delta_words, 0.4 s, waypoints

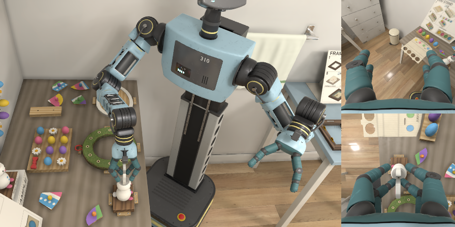R -46 934 654, 7 94 -33, -99 2 -14, 29, tips 18 -23 131, 19 22 131, -19 10 129, -19 -10 129. L 381 709 534, -47 57 -67, -82 -1 57, 112, tips 19 66 131, 19 -66 131, -19 -66 131, -19 66 131. Base. Camera 1110, 8 69 72, 99 -12 0

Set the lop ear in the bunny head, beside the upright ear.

R down 13 near 2 tipaway 0 close 1t500501500i500499500m500481490r500519490 L away 1 tipaway 0 B500500500
